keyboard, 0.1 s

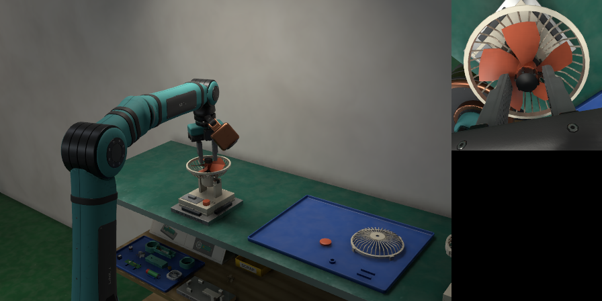R -93 685 1620, 1 100 0, 95 0 32, 37. Camera 863, -2 38 93, 100 5 0

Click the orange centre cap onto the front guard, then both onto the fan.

> d4 r12 s3
